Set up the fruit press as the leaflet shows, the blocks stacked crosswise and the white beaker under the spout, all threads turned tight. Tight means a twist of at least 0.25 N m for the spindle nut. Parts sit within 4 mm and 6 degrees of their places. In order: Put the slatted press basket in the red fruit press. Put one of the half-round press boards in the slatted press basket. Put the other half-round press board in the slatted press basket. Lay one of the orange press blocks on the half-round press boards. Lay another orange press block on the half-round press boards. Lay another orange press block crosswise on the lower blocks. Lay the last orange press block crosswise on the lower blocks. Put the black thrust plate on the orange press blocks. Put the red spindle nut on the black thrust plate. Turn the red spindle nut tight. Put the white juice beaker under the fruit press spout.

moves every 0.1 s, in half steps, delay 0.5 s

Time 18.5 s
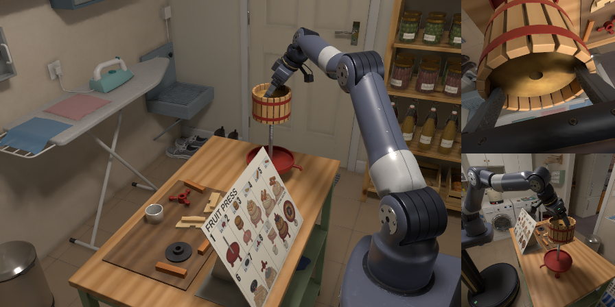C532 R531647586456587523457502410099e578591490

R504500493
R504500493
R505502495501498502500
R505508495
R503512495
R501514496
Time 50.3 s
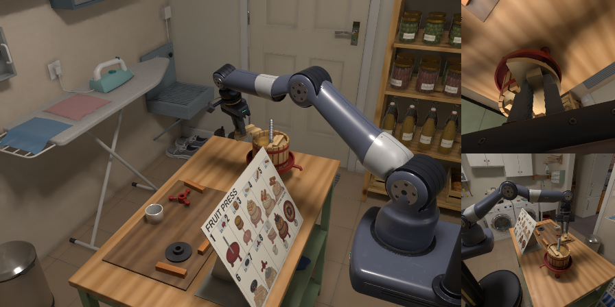C532 R507680580519597518428501570017e554606510

R522512494
R512506495
R505500497500500500500
hold
hold
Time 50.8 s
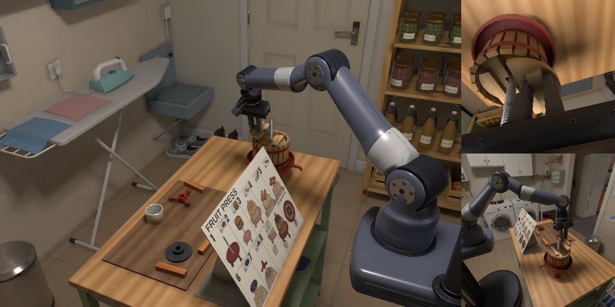C532 R520684585511597523410500543017e563596510

R505502497
R511506497
R514510495502502501500
R514516495
R509520496
R504522499
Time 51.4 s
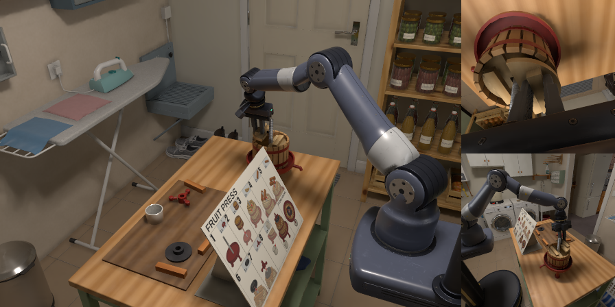C532 R522685584511597523410500543017e563595510

R501522498
R501520498
R501516498
R502512499
hold
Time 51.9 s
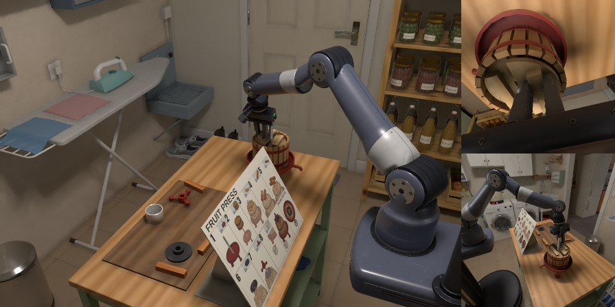C532 R524690584511597524410500544017e564595510

hold
R502500499500500500510
R502500499500500500508
hold
hold
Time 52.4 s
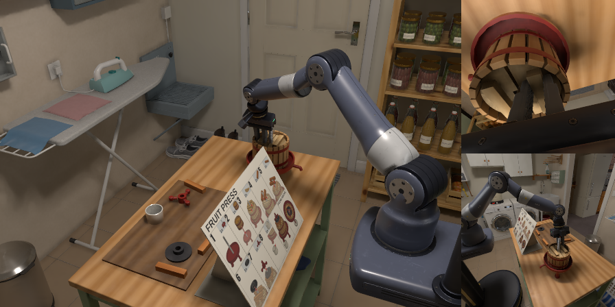C532 R524694584511597524410500544017e563597511

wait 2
R501490498
R499482496
R496470491
R494462484499500502500
R486462474498500501500
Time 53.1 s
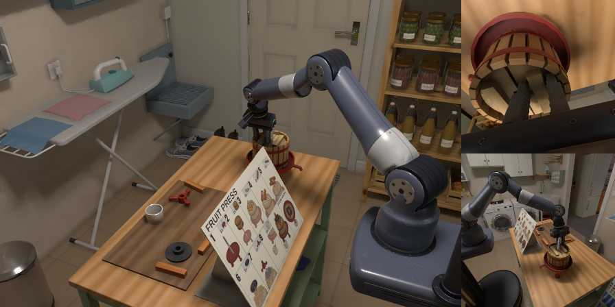C532 R524694584511597523410500544025e563597511

R476476458495500503500
R459498437493502504500
R449518420488502505500
R442532406486500507500
R439536395486500507519
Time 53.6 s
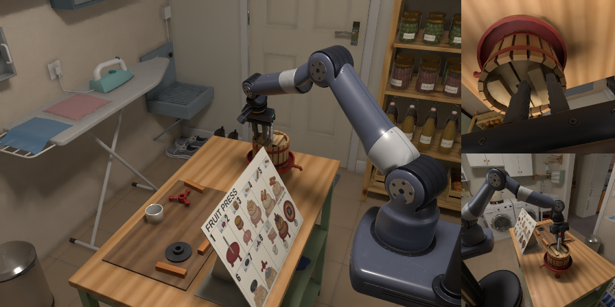C532 R522687581511597523410500544025e564593508

R441532389485502508500
R444530385485502508500
R447528388485502508500
R448528385483500508500
R450528385483500508500
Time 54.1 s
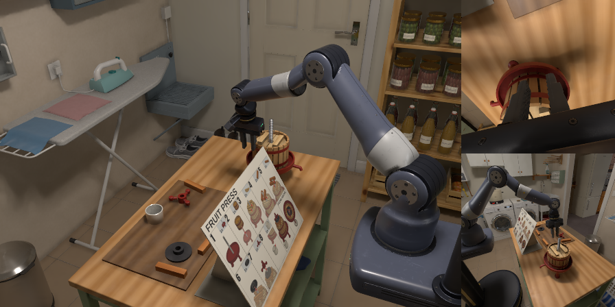C532 R508692559506599513410500545028e558591501

R453528384485502508500
R455530382485502508500
R457528383485500508500
R462528395486500507500
R469526407488502507500
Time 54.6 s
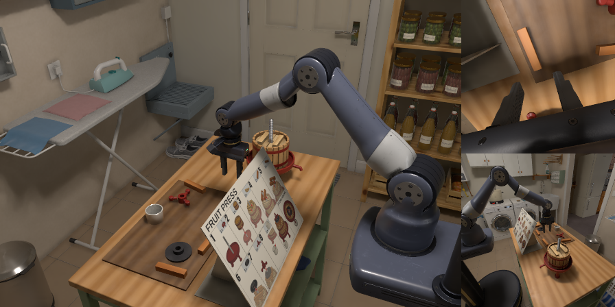C532 R493700528499600499411500546044e550591491

R480520435490502506500
R490510460
R496504482
hold
hold
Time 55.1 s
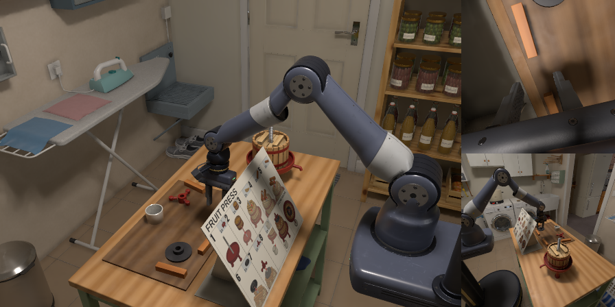C532 R482708498493599487412500547044e543592481

hold
hold
hold
hold
R504498501
hold
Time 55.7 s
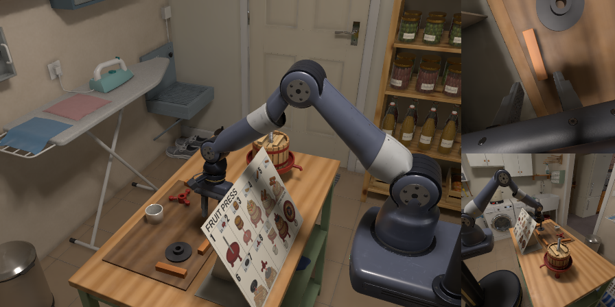C532 R480710493492599485412500547044e542593479

hold
R502498501
R502500501
R500516500
R499538498498498499500
R497558495
R497570495
R497566495
R500554494
R499536496
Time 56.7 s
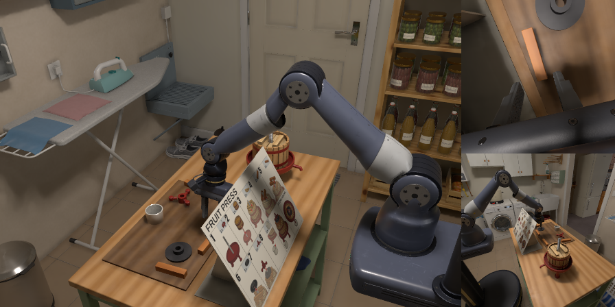C532 R480714493492598484412500547044e540596480

R501520498
hold
R502502499
hold
R502498501500500500460
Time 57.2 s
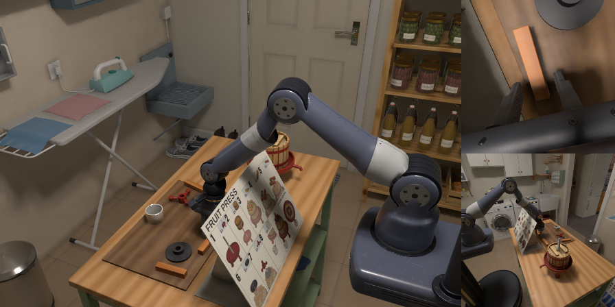C532 R479729492492598484412501547044e534606481

R502496501500500500460
R502498501500500500460
hold
hold
R502498501
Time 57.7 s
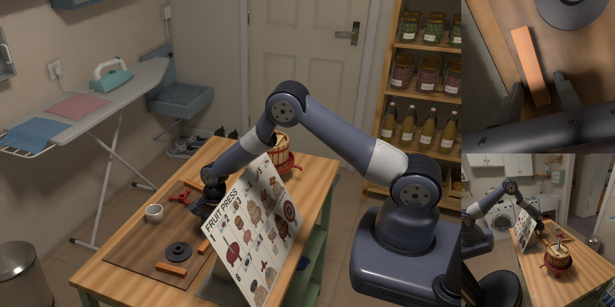C532 R479731491492598484412501547040e533607482

hold
hold
hold
hold
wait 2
R502490501
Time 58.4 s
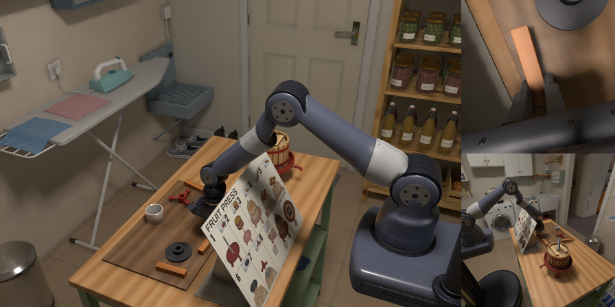C532 R479731492493598484412501547019e533607482

R502482501
R503468505
R503456513500504500500
R505448536501512502500
R509450560499520502500
R515450589500530500500
R519454607500536500500
R523454616500540500500
R526454619500540500500
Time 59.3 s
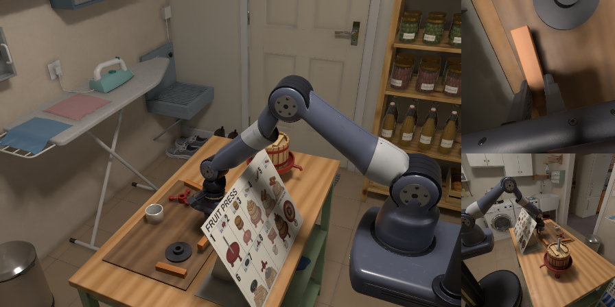C532 R479723494492598485413500549019e537601482

R528450619502542501500
R531452616502542501500
R535452615500540500500
R538452614500540500500
R542450613500542500500
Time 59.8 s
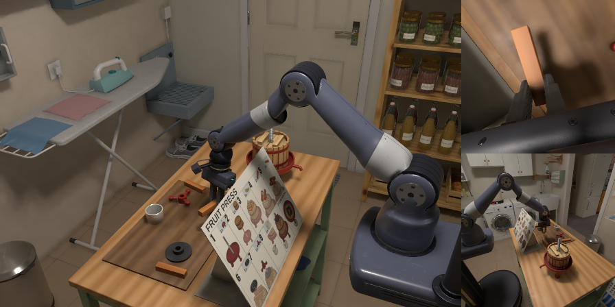C532 R484710520487598488432500573019e546597494

R545448611500542500500
R548448608500540500500
R552450607502540501500
R559450603502540501500
R564450600500542500500
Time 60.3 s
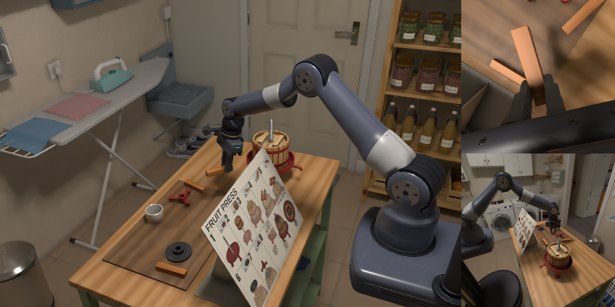C532 R492698552483598494465500594019e556598506

R572450594500542500500
R581456584500540500500
R594462567502538501500
R603474542500536500500
R600490506501528498500
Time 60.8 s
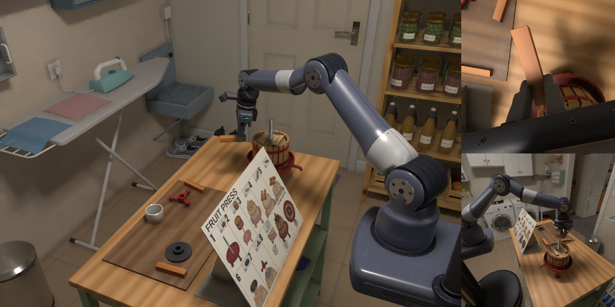C532 R506684581482598501503500600019e565602516

R591508479501518498500
R565520459500508500500
R537526456
R514524464
R500516477
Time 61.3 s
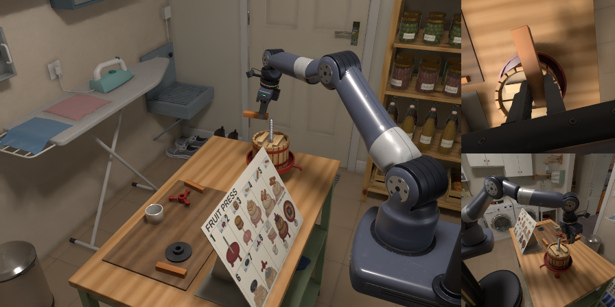C532 R530675599484598507538500592019e577597520

R497506489
R499500496
hold
hold
hold
